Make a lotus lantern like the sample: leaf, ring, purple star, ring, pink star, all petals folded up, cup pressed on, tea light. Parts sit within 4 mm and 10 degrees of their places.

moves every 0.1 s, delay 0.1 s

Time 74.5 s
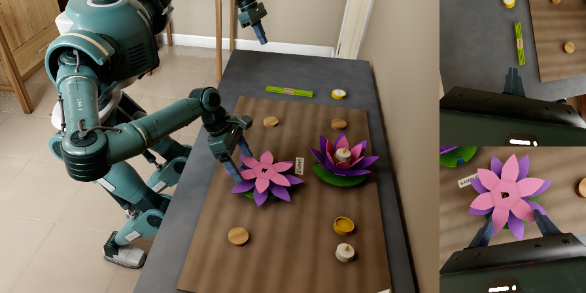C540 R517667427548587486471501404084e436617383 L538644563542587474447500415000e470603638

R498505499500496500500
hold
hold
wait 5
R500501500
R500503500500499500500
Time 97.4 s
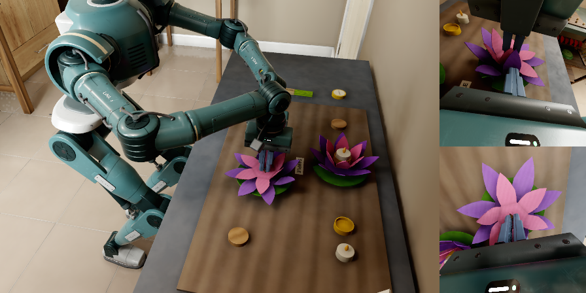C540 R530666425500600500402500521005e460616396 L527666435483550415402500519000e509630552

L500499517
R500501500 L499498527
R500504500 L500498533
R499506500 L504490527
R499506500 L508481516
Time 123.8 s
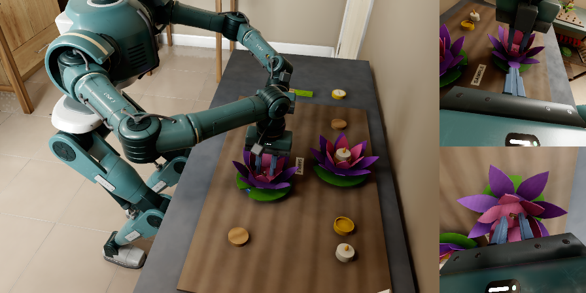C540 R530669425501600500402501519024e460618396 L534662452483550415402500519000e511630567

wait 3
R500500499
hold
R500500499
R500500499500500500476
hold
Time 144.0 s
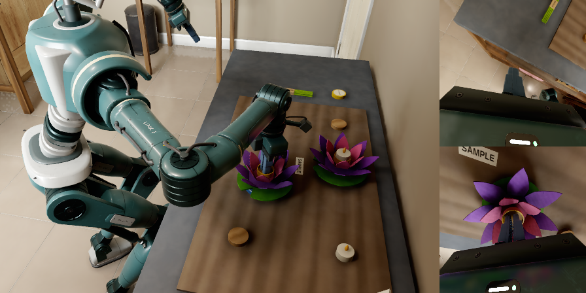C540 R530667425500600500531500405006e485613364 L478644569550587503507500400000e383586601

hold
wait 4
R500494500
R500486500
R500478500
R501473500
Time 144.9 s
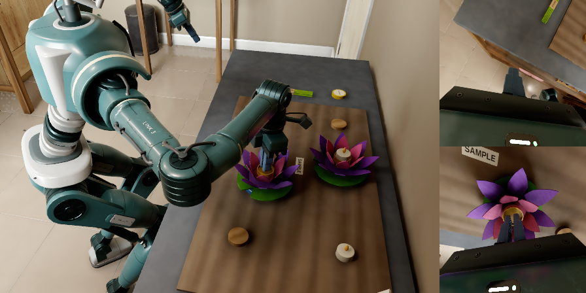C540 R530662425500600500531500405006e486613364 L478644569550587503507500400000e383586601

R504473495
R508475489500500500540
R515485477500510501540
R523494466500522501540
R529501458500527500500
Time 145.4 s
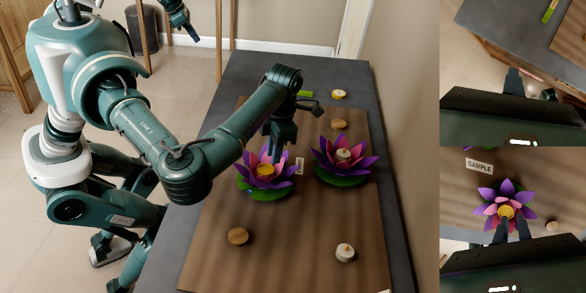C540 R536652416499600500516500401028e485612364 L478644569550587503507500400000e383586601

R530504455500526500500
R531505453500526500500
R532505452499526500500
R532505453499525500500
R532505454499525500500
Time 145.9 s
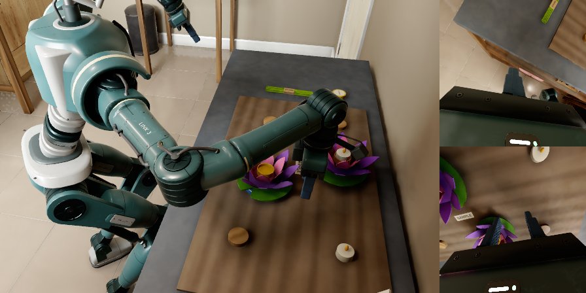C540 R553654392498600501470501405050e485612364 L478644569550587503507500400000e383586601

R532506454499527500500
R531508456499528500500
R526514462499522500500
R521521471499513499500e516502512
R512524483499506499500e509501507
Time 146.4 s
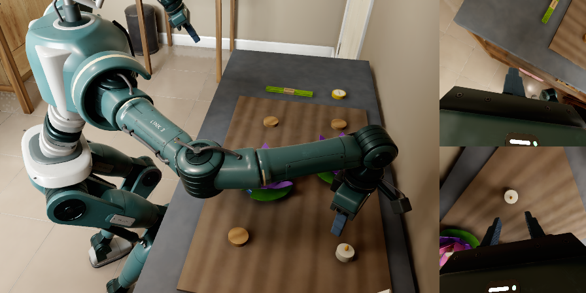C540 R568661371498600502434500424050e494614371 L478644569550587503507500400000e383586601

R506521494
R501514500
hold
hold
hold
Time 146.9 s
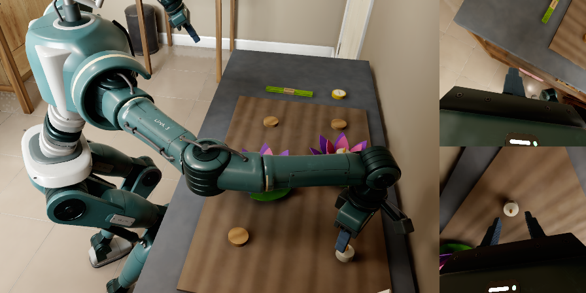C540 R569666370499600501433500426050e495615372 L478644569550587503507500400000e383586601

hold
R503506499
R504513498
R503519499
R501521500
R500518500
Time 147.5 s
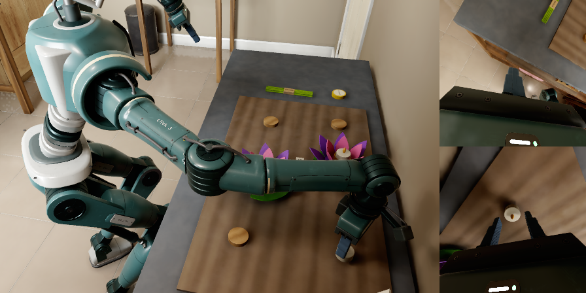C540 R570673369499600501433500426050e496616373 L478644569550587503507500400000e383586601

R500513500
R500507500
hold
hold
R500499500500500500482
hold
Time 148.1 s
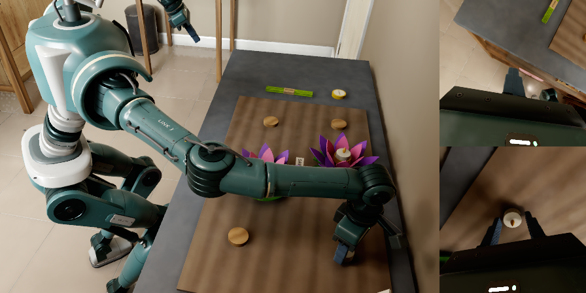C540 R570677369499600501433500426050e496617373 L478644569550587503507500400000e383586601

R500500500
hold
R500500500500500500494
hold
R500499500
R500493500
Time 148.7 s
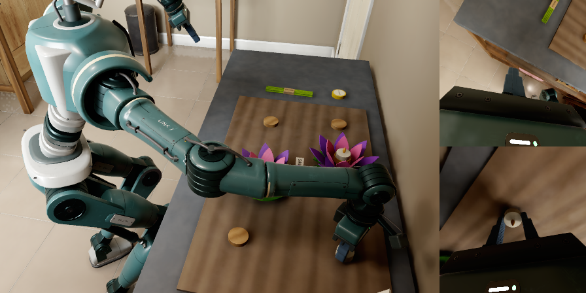C540 R570677369499600501433500426035e496617373 L478644569550587503507500400000e383586601

R499485501
R496476506
R492470512500499500500
R488473517500493500500
R485480521500487501500
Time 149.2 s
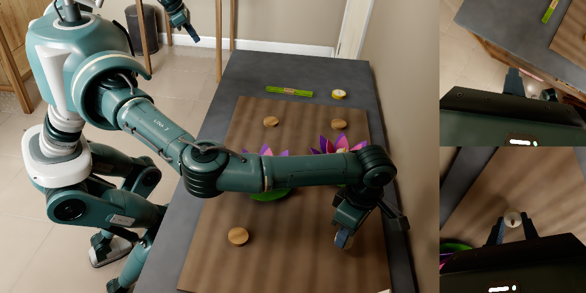C540 R567665373499600501436500423035e493614370 L478644569550587503507500400000e383586601

R482486525500483501500
R479488529501481501500
R477489532501481500500
R476490535501481500500
R475490536500481501500
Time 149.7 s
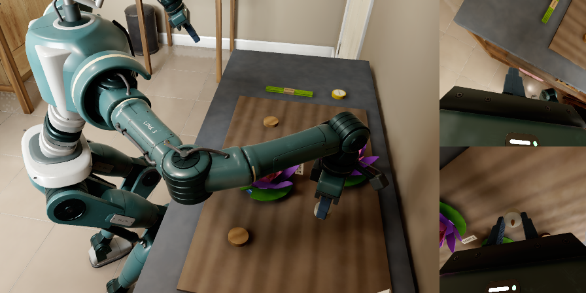C540 R556658389499600500465500406035e486612364 L478644569550587503507500400000e383586601

R475490535500481501500
R475490536501481501500
R475490536501481501500
R475490535500481501500
R476490534501481500500
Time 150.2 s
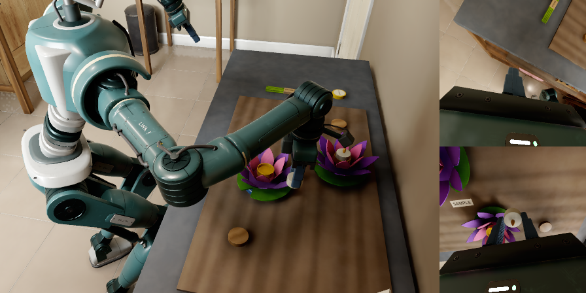C540 R542653407498600499499499400035e484612363 L478644569550587503507500400000e383586601

R477492532501481500500
R479494529500482501500
R482497526500484501500
R485502523501487500500
R489513516501493500500
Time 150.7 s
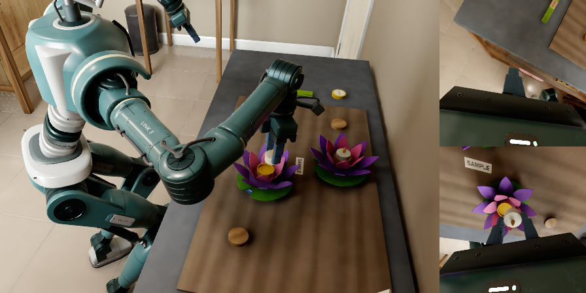C540 R531651422499600499529500404035e486612365 L478645569550587503507500400000e383586601

R492522511
R496524505
R499519501500500500500
R500511500
hold
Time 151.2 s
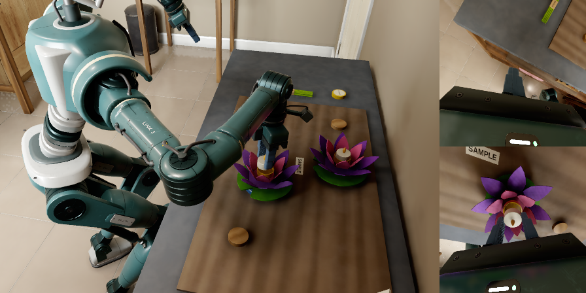C540 R529660425498600499531500405035e486613365 L478644569550587503507500400000e383586601

hold
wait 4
R501501500
R501504500
R502506500
R502506500
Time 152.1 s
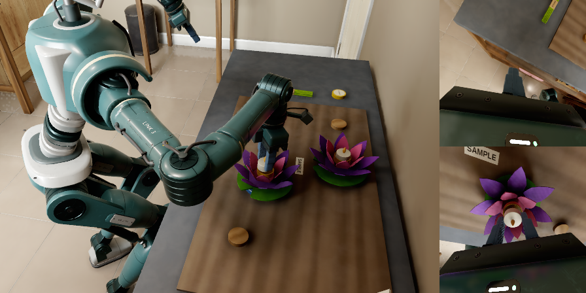C540 R530662425498600499531500405035e486613365 L478644569550587503507500400000e383586601

R501505500
R500506500
R500506500
R500506500
R500505500
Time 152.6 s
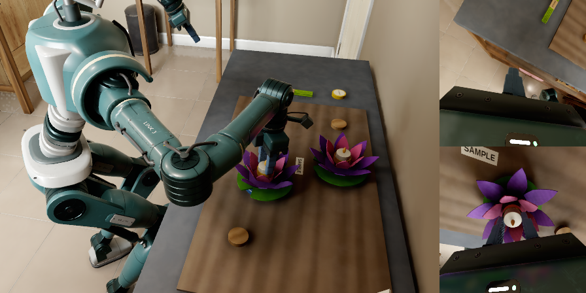C540 R530664425499600499531500405035e486613365 L478644569550587503507500400000e383586601

R500500500
hold
hold
hold
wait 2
R500500500500500500510
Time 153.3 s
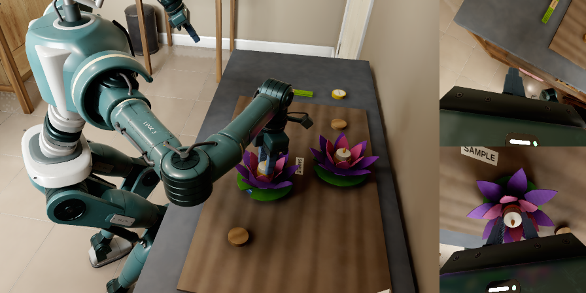C540 R530664425498600499531500405035e486613365 L478644569550587503507500400000e383586601

hold
hold
hold
R500498500
R500491500
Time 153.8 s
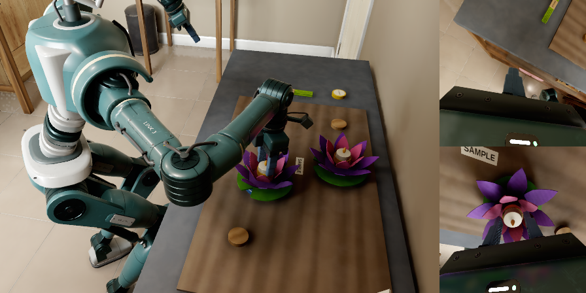C540 R530664425498600499531500405045e486613365 L478644569550587503507500400000e383586601

R500484500
R500477500
R500474503
R498476511500499500500
R497481520501497499500
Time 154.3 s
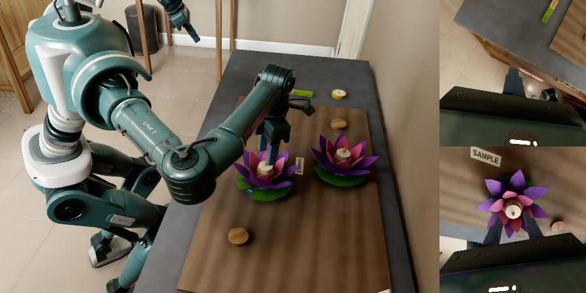C540 R530653427498600500531500405045e488613366 L478644569550587504507500400000e383586601

R496487527504492497500
R495492533506487495500
R494494540506484494500
R494494545506484493500
R493494549507484493500
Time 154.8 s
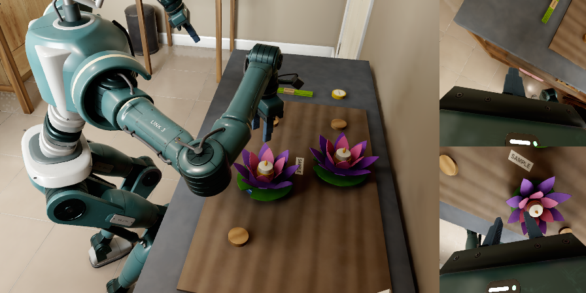C540 R526648445506599509552504415045e496614373 L478644569550587504507500400000e383586601

R493494549506484492500
R492494550506484492500e522500525
R493494549505485492500
R493494548505485491500
R493495544505486492500
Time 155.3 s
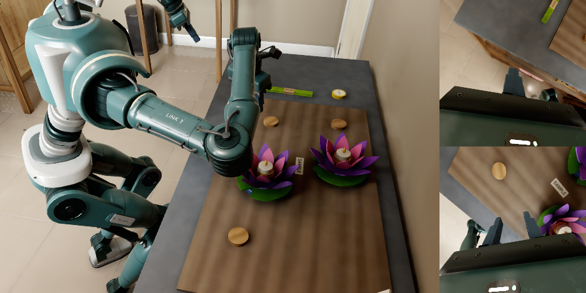C540 R522644471516596522574503433045e507615388 L478644569550587504507500400000e384585601

R495496534504490494500
R497497521502494496500
R499498510501497498500
hold
R500500500
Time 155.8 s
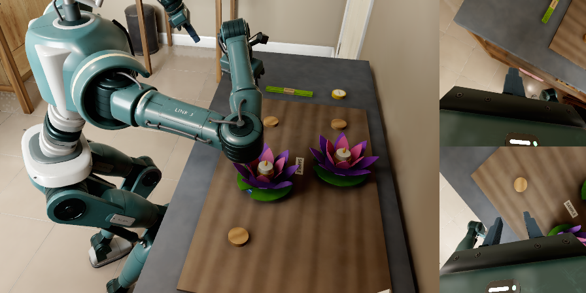C540 R520643481520594527581500442045e511616395 L478644569550587503507500400000e384585601

hold
hold
hold
hold
hold
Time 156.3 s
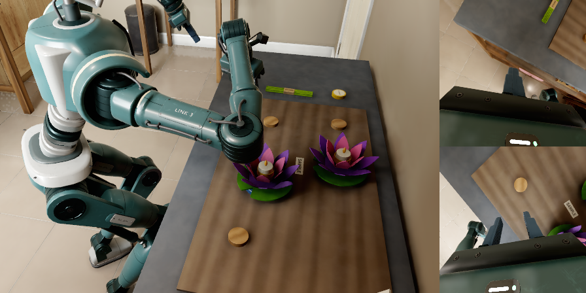C540 R520643481520594528581500441045e511616395 L478644569550587503507500400000e384585601

hold
hold
hold
hold
hold
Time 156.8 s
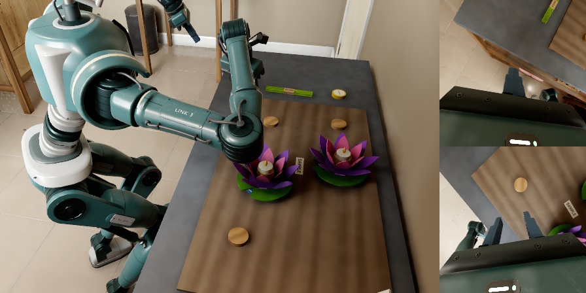C540 R520643481520594528581500441045e511616395 L478644569550587503507500400000e384585601

done
